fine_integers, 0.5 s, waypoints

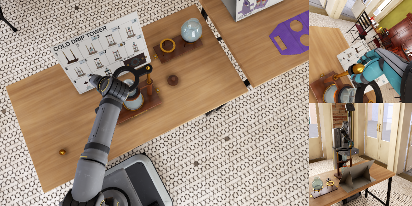R 454 -185 375, -1 -1 -100, 95 30 -1, 36, tips 12 15 104, 18 63 106, 4 64 105. Base. Camera 134 -228 1210, 21 -12 -97, -48 -88 0
45387,-18463,37545,18563,25333,-230,3550,1229,1526,10432,1774,6319,10556,384,6353,10517,0,0,0

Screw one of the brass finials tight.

45526,-18699,37621,5405,30939,46,3577,1232,1515,10433,1822,6335,10543,386,6360,10513,2,14,-1
